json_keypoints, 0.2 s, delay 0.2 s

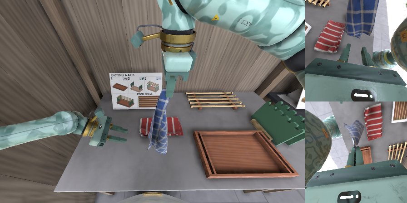R 354 -49 474, 0 0 -100, 100 0 0, 2. L 337 126 242, 6 -81 -58, -100 -7 -1, 34. Base. Head 0 44. Camera 117 0 664, 72 0 -69, 0 -100 0
{"right": {"points": [354.5, -49.2, 593.7, 343.4, -49.3, 473.8, 365.2, -49.3, 473.7]}, "left": {"points": [329.4, 223.6, 311.6, 310.3, 124.4, 241.4, 364.0, 128.1, 242.2]}, "base": [0.0, 0.0, 0.000], "head": [0.000, 0.767]}

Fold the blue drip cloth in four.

{"right": {"points": [354.6, -49.3, 593.4, 344.2, -49.1, 473.4, 364.6, -49.1, 473.4]}, "left": {"points": [329.2, 223.5, 311.7, 309.9, 124.5, 241.4, 363.6, 128.1, 242.2]}}
